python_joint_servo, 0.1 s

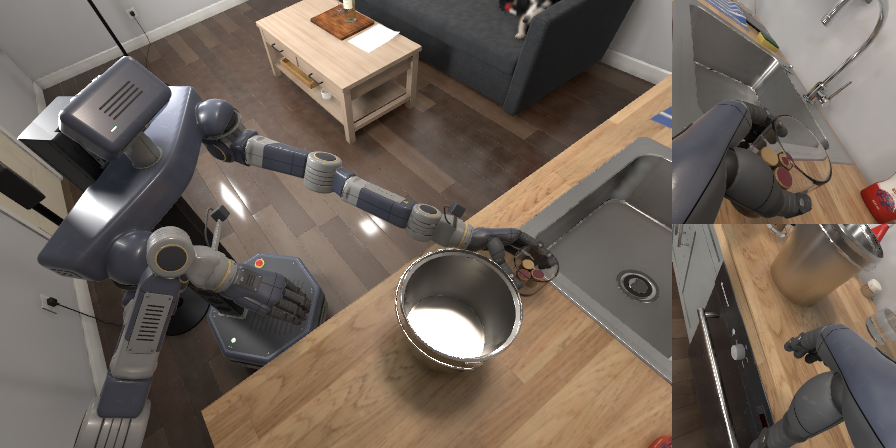R joints 69 102 -39 121 -84 106 -124, 363 -227 100, 0 0 -100, 100 0 0, 96, tips 15 -12 123, 21 106 124, 4 106 125, -13 107 122, -28 104 102. L joints -17 85 -58 9 0 -14 142, 859 -84 60, 63 -75 -18, -77 -64 0, 69, tips 16 -8 126, 21 -92 126, 4 -92 126, -12 -92 121, -28 -92 108. Torso joints 402. Camera 609 -433 728, -21 52 -83, 97 19 -13
right.servo_j([1.200, 1.774, -0.689, 2.116, -1.466, 1.841, -2.172])
right.gripper.move(0.096)
right.move_thumb(0.015, -0.012, 0.123)
right.move_index(0.021, 0.106, 0.124)
right.move_middle(0.004, 0.106, 0.125)
right.move_ring(-0.013, 0.107, 0.122)
right.move_little(-0.028, 0.104, 0.102)
left.servo_j([-0.290, 1.479, -1.011, 0.162, 0.003, -0.247, 2.479])
left.gripper.move(0.069)
left.move_thumb(0.016, -0.008, 0.126)
left.move_index(0.021, -0.092, 0.126)
left.move_middle(0.004, -0.092, 0.126)
left.move_ring(-0.012, -0.092, 0.121)
left.move_little(-0.028, -0.092, 0.108)
torso.move(0.402)

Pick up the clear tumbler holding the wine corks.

left.servo_j([-0.277, 1.471, -1.012, 0.197, 0.000, -0.266, 2.479])
left.gripper.move(0.055)
left.move_thumb(0.016, -0.025, 0.124)
left.move_index(0.020, -0.081, 0.126)
left.move_middle(0.004, -0.089, 0.126)
left.move_ring(-0.012, -0.089, 0.121)
